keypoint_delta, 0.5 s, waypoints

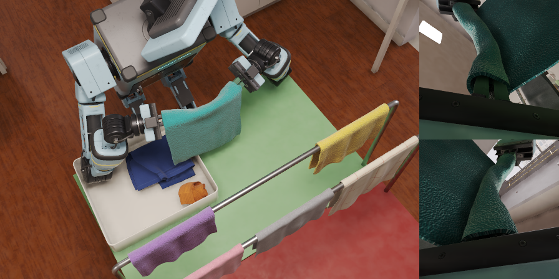R -138 1233 770, 98 2 20, -16 -57 81, 3. L 4 1233 846, -62 0 -79, 64 58 -50, 4. Base. Camera 2372, -4 87 49, 100 4 0

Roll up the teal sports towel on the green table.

R497447501501502495500497502 L499446502503502499497497503 B500500500
